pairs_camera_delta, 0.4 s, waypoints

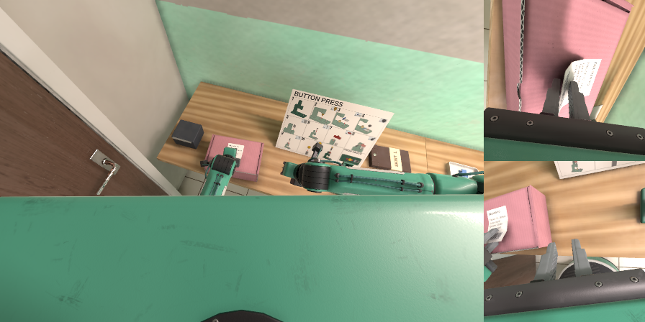R 180 34 766, -12 -5 99, 96 26 13, 22. L -42 -14 907, 11 -16 98, 15 -97 -17, 13. Base. Camera 1696, 0 -43 -90

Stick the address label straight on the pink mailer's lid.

R: position x=+0 y=-1 z=+1 rotation rx=-0.1 ry=+0.1 rz=+0.0 | L: position x=+5 y=-34 z=+2 rotation rx=+0.0 ry=-0.1 rz=+0.0 grip=+1 | base forward=+0 left=+0 turn_left=+0.0
